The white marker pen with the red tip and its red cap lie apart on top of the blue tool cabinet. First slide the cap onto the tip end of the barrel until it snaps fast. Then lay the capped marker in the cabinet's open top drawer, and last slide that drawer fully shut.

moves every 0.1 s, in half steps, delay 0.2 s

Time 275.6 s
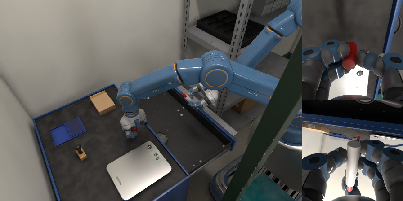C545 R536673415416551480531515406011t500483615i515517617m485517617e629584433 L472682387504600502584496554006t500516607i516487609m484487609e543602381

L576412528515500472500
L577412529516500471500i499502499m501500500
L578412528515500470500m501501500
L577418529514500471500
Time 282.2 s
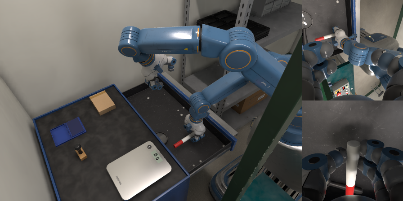C545 R537714399496600501558503418011t500483615i515517617m485517617e608629414 L504629409547584527570446547049t500537608i515465610m484465610e555584378

R500516500
R500508500t500512493i499488493m499488493
Rt500504498i500496498m500496498
Rt500499500i500501500m500501500 L500500500
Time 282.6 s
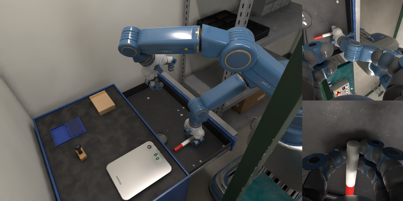C545 R537721399497600502558504418011t500483615i515517617m485517617e608635413 L504629409547584527570446547049t500537608i515465610m484465610e555584378

Rt500499500
Rt500499500i500502500m500502500
Rt500498499i500503500m500502499
Rt500494499i500507500m500506499
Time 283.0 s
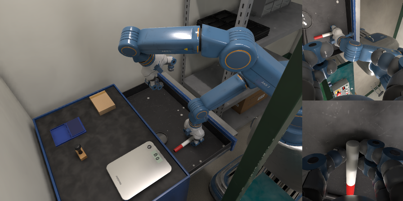C545 R537721399497600502558504418015t500480616i516518617m485518617e608636413 L504629409547584527570446547049t500537608i515465610m484465610e555584378

Rt500492500i500509501m500508500
Ri500509501m500506501
Rt500497501i499508501
Ri499507501
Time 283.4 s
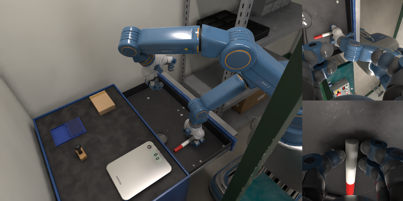C545 R537721399497600502558504418023t500476615i516521616m485522616e608636413 L504629409547584527570446547049t500537608i515465610m484465610e555584378

Ri499506501
hold
hold
hold
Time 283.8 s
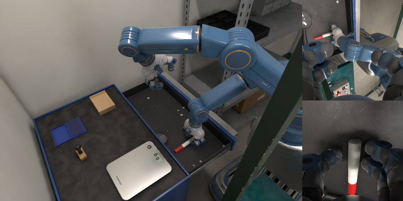C545 R537721399497600502558504418030t500473616i515527617m485525617e608636413 L504629409547584527570446547049t500537608i515465610m484465610e555584378

hold
Ri500502502
Ri500501502m499501501
hold
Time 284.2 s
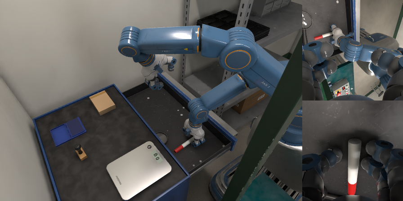C545 R537721399497600502558504418031t500473616i515528617m485525617e608636413 L504629409547584527570446547049t500537608i515465610m484465610e555584378

R500498500
R500490500i500501502
R501472502i500501501m500500499
R504446502498500504500i500498499
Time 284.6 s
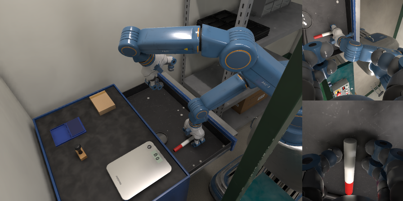C545 R537721399497600502558503418031t500473616i515527618m484526618e608635413 L504629409547584527570446547049t500537608i515465610m484465610e555584378

R509428506497500507500
R516414513495500511500e521392527
R526412523493500515500
R540424536491500519500
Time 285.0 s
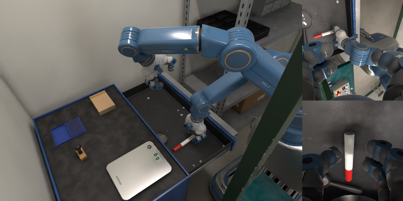C545 R538710400494600501558504418031t500473616i515527618m484526617e609623416 L504629409547584527570446547049t500537608i515465610m484465610e555584378

R555446550487500524500i500499500
R570470565486500529500
R581488577484500533500
R586498581483500534500
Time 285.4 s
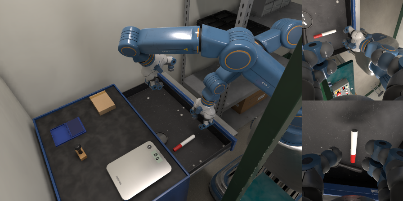C545 R546694408479598494557507418030t500473616i515526618m484526617e619597428 L504629409547584527570446547049t500537608i515465610m484465610e555584378

R586502581483500534500
R583508576484500533500
R573518569485500530500
R558534555487500524500e533532585
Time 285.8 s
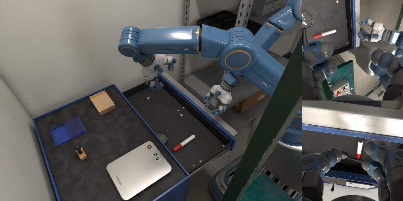C545 R565693426454587483554512417030t500473616i515526618m484526617e635584446 L504629409547584527570446547049t500537608i515465610m484465610e555584378

R541550537492500516500e509548565
R520564518496500508500e481556535
R502566503e465554513
R490554492e462546498
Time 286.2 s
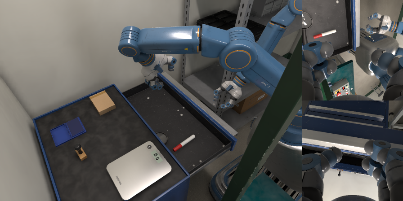C545 R578700438439575475551514415030t500473616i515526618m484526617e642589463 L504629409547584527570446547049t500537608i515465610m484465610e555584378

R478538486
R468518479
R459506470
R449500465
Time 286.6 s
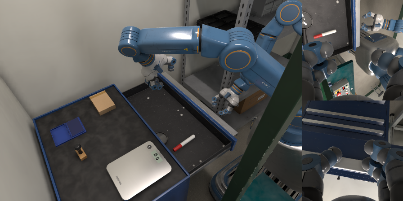C545 R576712437438574475551514415030t500473616i515526618m484526617e635599464 L504629409547584527570446547049t500537608i515465610m484465610e555584378

R437498459
R423498449m497501502
R415498445
R413498442m496502502
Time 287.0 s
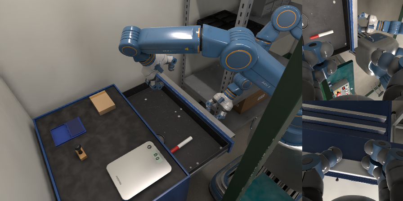C545 R566713430439575474552513415029t500473616i515526618m489525616e628602457 L505628409546584527570446547049t500537608i515465610m484465610e555584378

R414498443
R413498442
R414498441m495503502
R414498441m494504502
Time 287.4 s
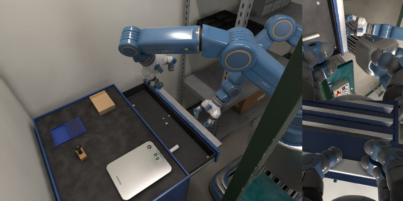C545 R548713419439575475552513415029t500473616i515526618m489524617e620607446 L504629409547584527570446547049t500537608i515465610m484465610e555584378

R415498442
R418498443m493505502
R425498445m493506502
R435498453m493506502
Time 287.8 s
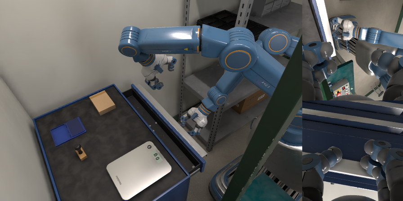C545 R529713407439575475551514415029t500473616i515526618m488523617e613616436 L504629409547584527570446547049t500537608i515465610m484465610e555584378

R446496462m492506502
R460496472m493506502
R471498479m494505501
R477498484
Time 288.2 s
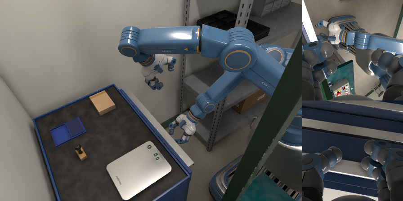C545 R515713397439575475551513415030t500473616i515526618m485525618e609628428 L504629409547584527570446547049t500537608i515465610m484465610e555584378

R485498489
R488498494m499499500
R488498494m500498500
R488500494m499498500
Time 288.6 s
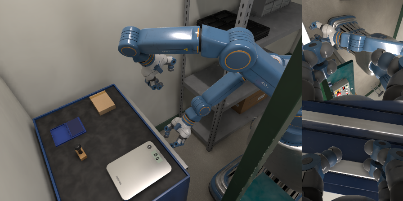C545 R511713393439575475551514415032t500473616i515526618m482529618e609634425 L504629409547584527570446547049t500537608i515465610m484465610e555584378

hold
Rm495498500
Rm495498500
R493500497
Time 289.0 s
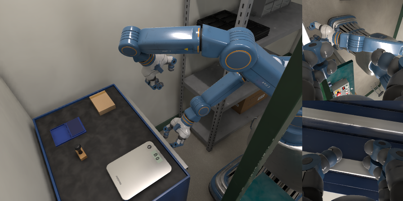C545 R510713392439575474552513416031t500473616i515526618m488527618e608635424 L504628409547584527570446547049t500537608i515465610m484465610e555584378

Rm494498500
hold
Rm493498500
R497500502t500495500i500505500m493503500
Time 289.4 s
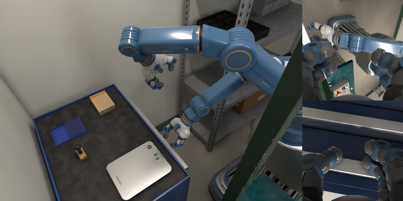C545 R509713392439575474552513416030t500473616i515526618m488526618e608635424 L504628409547584527570446547049t500537608i515465610m484465610e555584378

R505494507t500490500i500510500m492509500
R518486515m492511499
R536476524m493511499
R553470536m499506499
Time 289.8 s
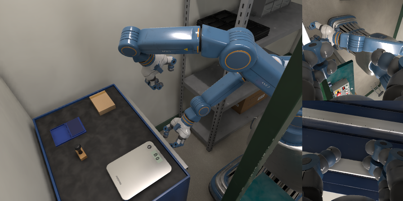C545 R510712393439575474552514416036t500470616i515529618m486528618e608634425 L504629409547584527570446547049t500537608i515465610m484465610e555584378

R562468542m503501500
R564466543500500500500m505499501
R559468539
R548476530
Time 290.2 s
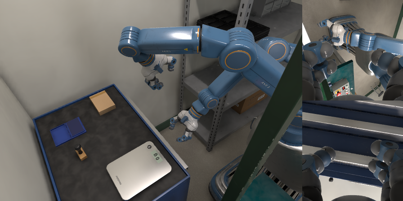C545 R520706400438574475551514415050t500463616i515535618m481537617e612618431 L504629409547584527570446547049t500537608i515465610m484465610e555584378

R531484520m501499500
R518490512
hold
R503500500
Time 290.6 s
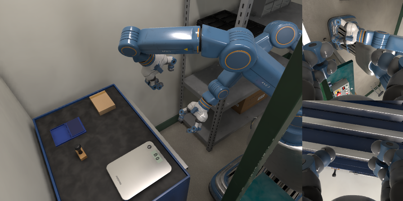C545 R531701407438574475551514415050t500463616i515535618m485536618e617606436 L504629409547584527570446547049t500537608i515465610m484465610e555584378

R500500500
hold
hold
hold
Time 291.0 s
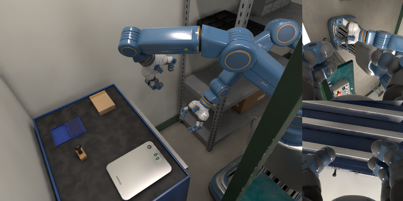C545 R532700408438574475551514415050t500463616i515535618m485536618e618605437 L504629409547584527570446547049t500537608i515465610m484465610e555584378

hold
hold
hold
hold
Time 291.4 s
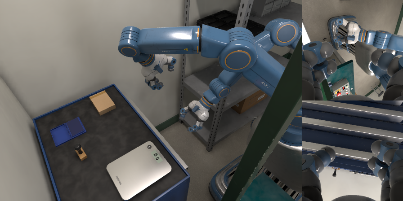C545 R532700408438574475551514415050t500463616i515535618m485536618e618605437 L504629409547584527570446547049t500537608i515465610m484465610e555584378

hold
hold
hold
hold
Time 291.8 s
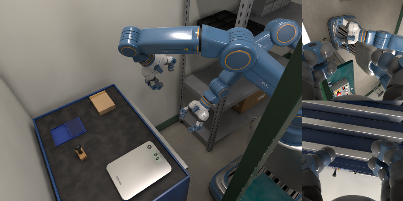C545 R532700408438574475551514415050t500463616i515535618m485536618e618605437 L504629409547584527570446547049t500537608i515465610m484465610e555584378

done
